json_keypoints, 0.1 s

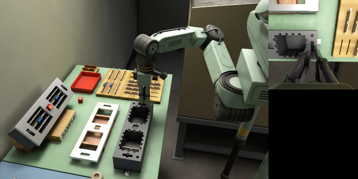R 552 -84 81, 1 1 -100, 0 -100 -1, 14. Base. Camera 428 666 706, 18 -78 -61, -98 -21 -2
{"arm": {"points": [550.8, -84.9, 200.6, 551.6, -66.9, 80.7, 551.7, -100.9, 80.4]}, "base": [0.0, 0.0, 0.000]}

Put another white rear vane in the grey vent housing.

{"arm": {"points": [548.0, -142.0, 200.6, 548.5, -125.0, 80.6, 548.5, -159.0, 80.6]}, "base": [-0.1, 0.0, 0.000]}
